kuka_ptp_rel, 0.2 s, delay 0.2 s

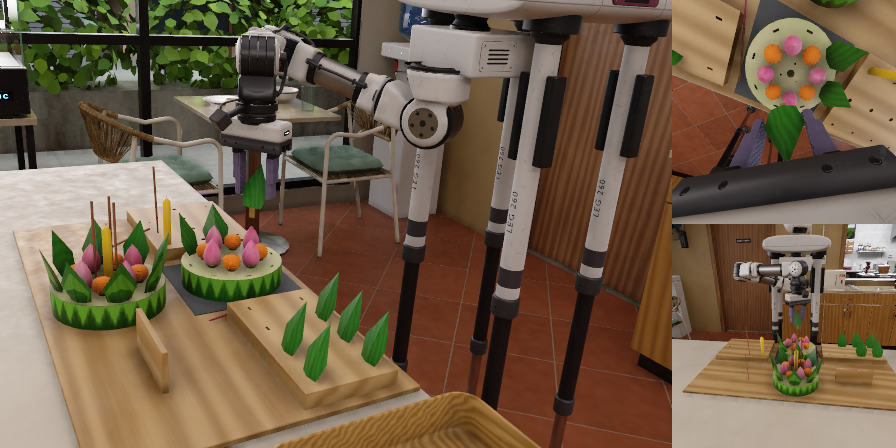R joints 58 105 -78 120 -71 93 28, 638 32 173, -1 -1 -100, 59 -81 0, 48. Torso joints 629. Base. Camera 1108 1036 517, -50 -79 -34, -85 52 6

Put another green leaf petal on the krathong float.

PTP_REL {A1 1.58, A2 -2.66, A3 -2.68, A4 1.79, A5 -3.66, A6 -0.80, A7 -1.87}
GRIP(38.2)
